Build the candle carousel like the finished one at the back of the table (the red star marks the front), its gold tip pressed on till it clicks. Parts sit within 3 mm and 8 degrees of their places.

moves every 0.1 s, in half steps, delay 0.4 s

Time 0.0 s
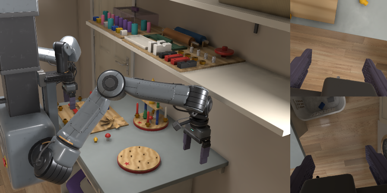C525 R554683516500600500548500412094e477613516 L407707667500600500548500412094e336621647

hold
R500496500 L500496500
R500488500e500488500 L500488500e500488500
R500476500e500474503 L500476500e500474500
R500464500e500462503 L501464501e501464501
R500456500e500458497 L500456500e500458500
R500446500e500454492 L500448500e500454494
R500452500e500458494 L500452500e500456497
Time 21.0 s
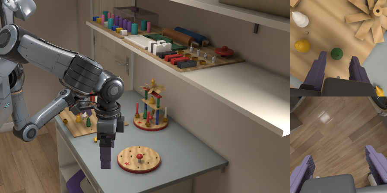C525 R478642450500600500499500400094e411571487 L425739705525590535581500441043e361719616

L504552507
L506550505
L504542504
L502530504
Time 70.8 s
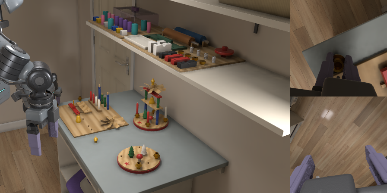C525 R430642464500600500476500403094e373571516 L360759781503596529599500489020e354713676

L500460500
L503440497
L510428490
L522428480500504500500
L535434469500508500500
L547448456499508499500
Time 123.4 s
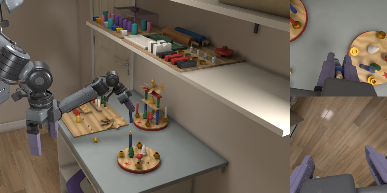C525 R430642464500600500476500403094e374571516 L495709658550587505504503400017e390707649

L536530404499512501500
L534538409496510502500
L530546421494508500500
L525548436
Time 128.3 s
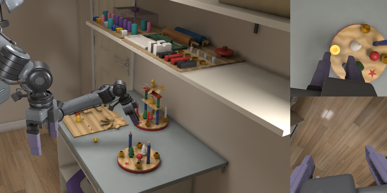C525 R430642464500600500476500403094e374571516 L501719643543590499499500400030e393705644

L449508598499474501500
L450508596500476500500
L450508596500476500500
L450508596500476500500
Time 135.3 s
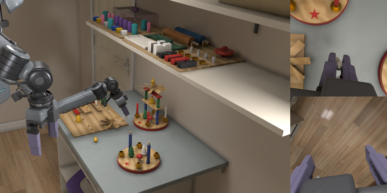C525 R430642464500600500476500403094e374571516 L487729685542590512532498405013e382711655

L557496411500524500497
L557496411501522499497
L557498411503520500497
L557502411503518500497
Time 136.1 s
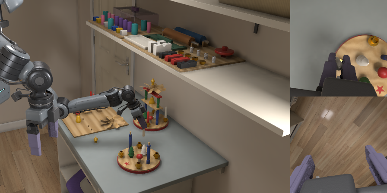C525 R430642464500600500476500403094e374571516 L513727645543590501498502400013e401699644

L526516458499502499497
L515512476499500499497
L504506490499500501497
L501500499500500500497
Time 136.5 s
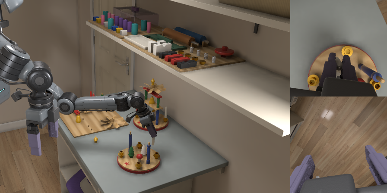C525 R430642464500600500476500403094e374571516 L525729626543590496488501401013e411689638

L500502503499500499497
L499502501500500500497
L500500500500500500505
hold
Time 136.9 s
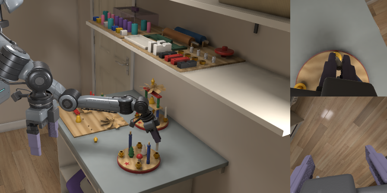C525 R430642464500600500476500403094e374571516 L529732620543590495487500401013e415683635

L500500500
hold
hold
L500512500
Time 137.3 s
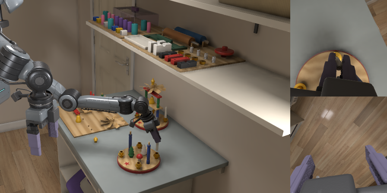C525 R430642464500600500476500403094e373571516 L529732620543590494487500401013e415684635

L500524500
L500526500500502500500
L500518500
L500514500
L500514500
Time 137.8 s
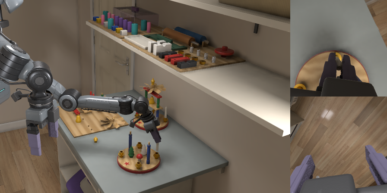C525 R430642464500600500476500403094e374571516 L529733620543590494487500401013e415684635

L500514500
L500514500
hold
hold
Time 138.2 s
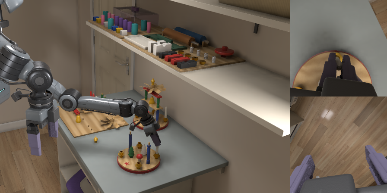C525 R430642464500600500476500403094e374571516 L529737620543590494486500401013e415684635

hold
hold
hold
L499502501
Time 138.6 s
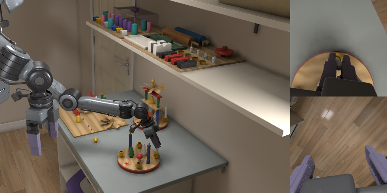C525 R430642464500600500476500403094e374571516 L529740620543590494486500401013e415683635

hold
hold
L499502501501500501513
hold
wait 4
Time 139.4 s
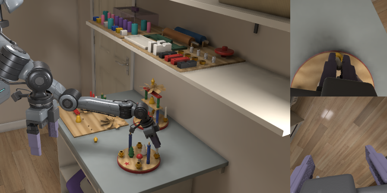C525 R430642464500600500476500403094e374571516 L529740620543590494486500401013e415683635

L501486499
L501468499
L500452500500500500504
L499442504
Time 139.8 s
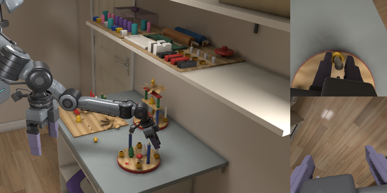C525 R430642464500600500476500403094e374571516 L528741620543590494486500401026e415683635

L488446519501498499500
L473458543
L458474568501494501500
L451484583503490500500
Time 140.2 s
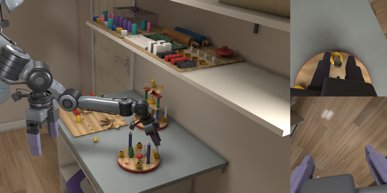C525 R430642464500600500476500403094e374571516 L529734620543590494486500401030e415684635

L446492589503488500500
L440500592500486500500
L442502594497482500500
L445504593499478501500
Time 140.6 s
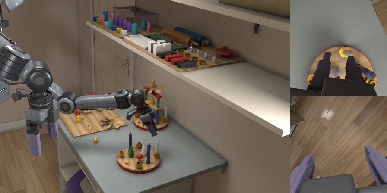C525 R430642464500600500476500403094e374571516 L523724629543590496489501401030e410690639

L445504593499476501500
L443504592497476500500
L443506592497476500500
L443506592499478501500
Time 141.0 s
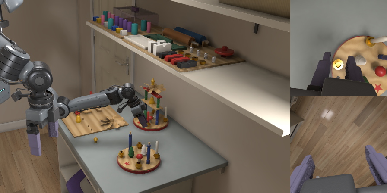C525 R430642464500600500476500403094e374571516 L510724649544590501500501400030e399701646

L442504594500478500500
L442504594499476499500
L442504594497476500500
L443504592500476500500
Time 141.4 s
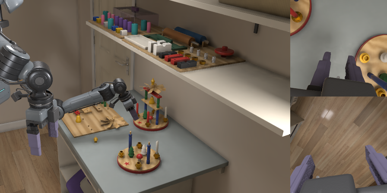C525 R430642464500600500476500403094e374571516 L497725670543590507518499402030e390707652

L443504592500476500500
L443504592500476500500
L445502593500476500500
L442504594500476500500
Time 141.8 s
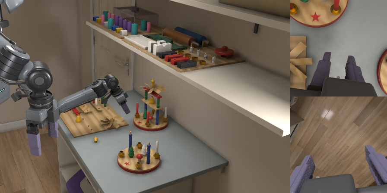C525 R430642464500600500476500403094e373571516 L484725691541590513535498406030e383710656

L440504592500476500500
L440504592500476500500
L442504594500476500500
L442504594500476500500
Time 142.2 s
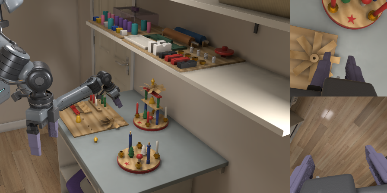C525 R430642464500600500476500403094e373571516 L472726712538590520552497414030e377712661

L443504592500476500500
L442504594500476500500
L440506592500478500500
L440506592500478500500
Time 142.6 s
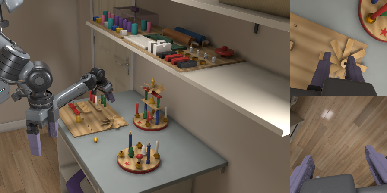C525 R430642464500600500476500403094e373571516 L458727732534590527567497426030e374712666

L442508591501480501500
L442512591503484503500
L446516586503488503500
L451520578503492503500
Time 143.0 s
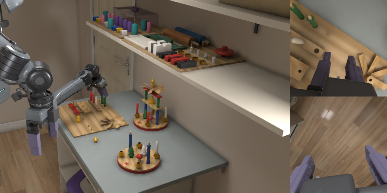C525 R430642464500600500476500403094e373571516 L445728753529590532579496439030e373710672

L461520562503496503500
L471518542
L484512523501500501500
hold
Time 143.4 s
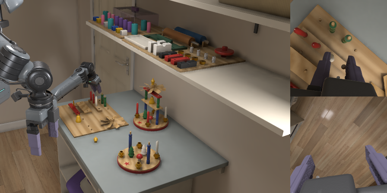C525 R430642464500600500476500403094e373571516 L432731773524590536586498449030e372707680

hold
hold
L500518500
L499536501
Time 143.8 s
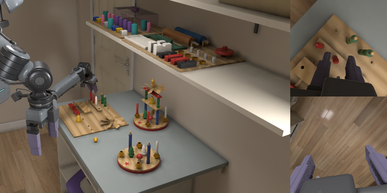C525 R430642464500600500476500403094e373571516 L425735783522590538587499450030e372704685

L499546499
L500546500
L500536500
L500524500
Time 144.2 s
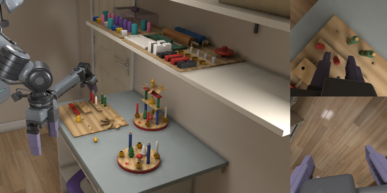C525 R430642464500600500476500403094e373571516 L425736784522590538587500450030e372705685

L500512500
hold
hold
L500500500500500500480
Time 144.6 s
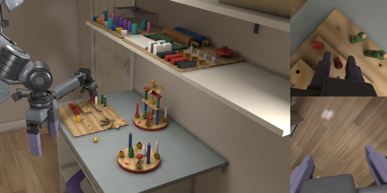C525 R430642464500600500476500403094e374571516 L425746784522590538587500450030e372706683

hold
hold
hold
hold
hold
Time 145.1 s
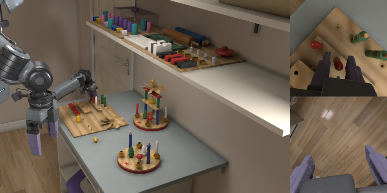C525 R430642464500600500476500403094e374571516 L425747784522590538587500450030e372706683

hold
L500500500500500500497
L500500500500500500497
L500500500500500500497
L500500500500500500505
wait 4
L500482500
L500460500
L501438499
L504422496
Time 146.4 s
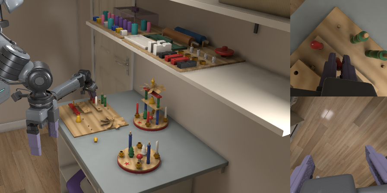C525 R430642464500600500476500403094e374571516 L425747784522590538587500450013e372706683

L508416486500502500500
L511420474500506500500
L516432460500508500500
L524440448500508500500
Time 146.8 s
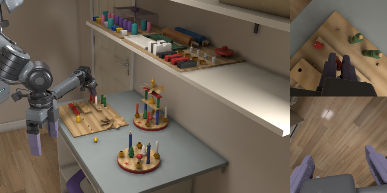C525 R430642464500600500476500403094e374571516 L425739783522590538587500450013e372705684

L532450431501510499500
L537458417506514497500
L541470407508518494500
L544482407510522493500
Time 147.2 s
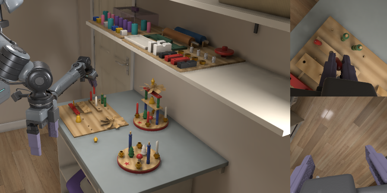C525 R430642464500600500476500403094e374571516 L428722778523590538585500447013e372705684

L547490407512522490500
L547492404515522487500
L545494403517522485500
L547494404516522483500
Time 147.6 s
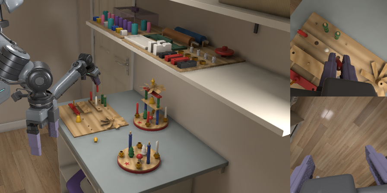C525 R430642464500600500476500403094e374571516 L436712760529587539579500439013e370709678

L548492405515524481500
L548492402514524483500
L547494401511524483500
L545494403508524486500
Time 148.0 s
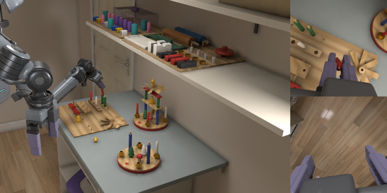C525 R430642464500600500476500403094e374571516 L446710739544580542568502427013e365715664

L547494398505522489500
L545494400503522491500
L544496401500524494500
L545496397499524499500
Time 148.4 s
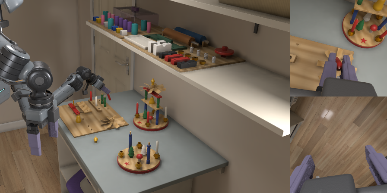C525 R430642464500600500476500403094e374571516 L456708717561568540554502416013e359718651

L542496397499524504500
L540498400496524510500
L542500397493524513500
L541500396495524517500
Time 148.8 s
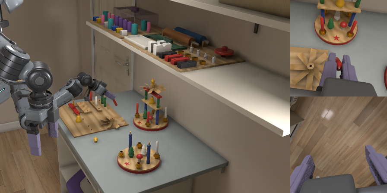C525 R430642464500600500476500403094e374571516 L467707695572563530538501408013e356719645

L538500399496522518500
L537500400496522521500
L535500399498524523500
L535500399499524524500
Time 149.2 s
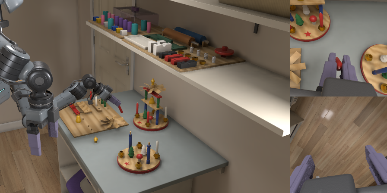C525 R430642464500600500476500403094e374571516 L476707672572568515521500402013e362718647

L535502401501522523500
L535502401502522521500
L537508400503522517500
L537516403502520513500
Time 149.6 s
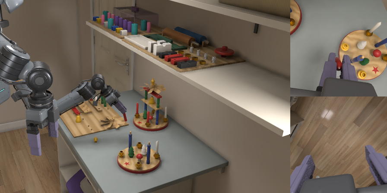C525 R430642464500600500476500403094e374571516 L484707649562579502504500400013e375714646

L534528409500516508500
L533536416500514506500
L532548423500512503500
L529558431499510501500
